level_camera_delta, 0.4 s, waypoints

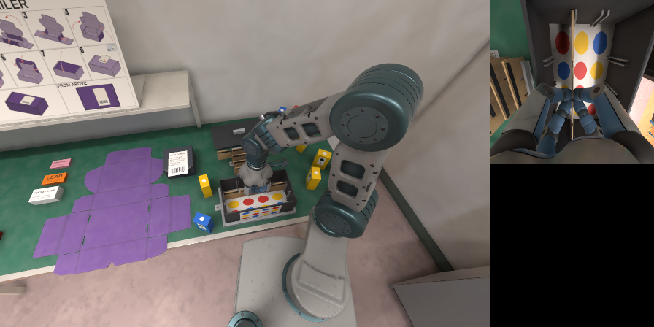R 35 669 342, 0 100 -2, -56 -2 -83, 4, tips 0 -11 156, 11 0 156, 0 11 157, -11 0 157. Base. Head 6 56. Camera 743, 0 83 56, 100 0 0

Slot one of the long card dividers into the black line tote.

R500509500500500501496t500515491i476500484m500476483r524500483
